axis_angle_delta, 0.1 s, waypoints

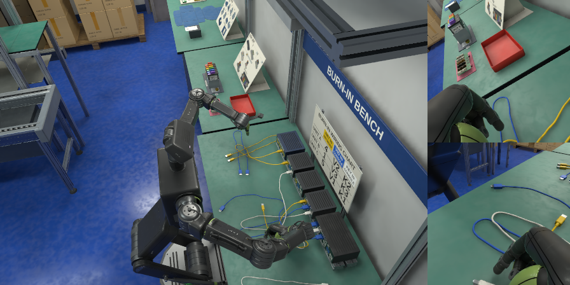R 376 -233 32, -51 -17 -84, -30 95 0, 11, tips 15 29 124, 15 65 126, 6 43 74, -10 40 66, -21 39 60. L 430 402 171, 17 1 -99, 0 -100 -1, 11, tips 15 -28 125, 15 -66 125, 6 -43 74, -10 -40 66, -21 -39 60. Base. Camera 103 -976 1498, 7 71 -70, 98 -17 -8

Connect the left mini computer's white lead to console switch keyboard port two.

right position: -0.2 -0.2 -1.0; rotation: -0.58 0.68 -0.44 0.4; gripper: 1.0; thumb: 0.0 0.1 -0.1; index: 0.0 0.0 0.0; middle: -0.1 0.0 0.0; ring: 0.0 0.0 0.0; little: 0.0 0.0 -0.1
left position: 0.0 0.0 0.0; gripper: 1.1; thumb: 0.0 0.1 -0.1; index: 0.0 0.0 0.0; middle: 0.0 0.0 0.0; ring: 0.0 0.0 -0.1; little: 0.0 0.0 0.0
base: 0.0 0.0 0.1
